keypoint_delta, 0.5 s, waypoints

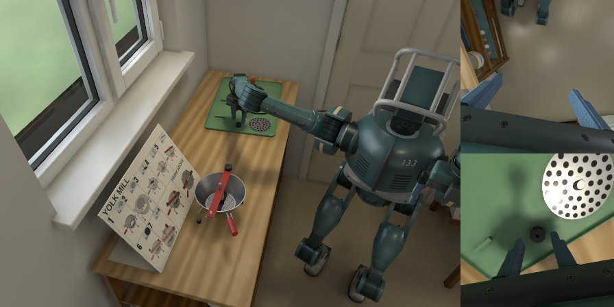R 42 1007 1286, 0 100 2, 82 1 -58, 44. L 493 653 491, 0 100 0, 82 0 -57, 110. Base. Camera 1054, 0 69 72, 100 0 0

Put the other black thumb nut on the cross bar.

R500523499509500512489501489 L500500500
